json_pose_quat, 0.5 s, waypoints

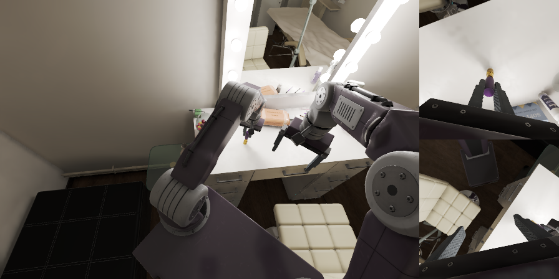R 407 18 317, 0 0 -100, 0 100 0, 110. L 569 245 86, 17 5 -98, -26 96 0, 20. Camera 0 46 850, 45 36 -82, 62 -78 0
{"right": {"position": [0.407, 0.018, 0.317], "rotation": [0.001, 0.000, -1.000, 0.001], "gripper": 0.110}, "left": {"position": [0.569, 0.245, 0.086], "rotation": [0.086, -0.132, 0.987, 0.014], "gripper": 0.020}}

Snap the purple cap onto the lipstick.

{"right": {"rotation": [0.000, 0.000, -1.000, 0.001]}, "left": {"position": [0.569, 0.245, 0.073], "gripper": 0.000}}
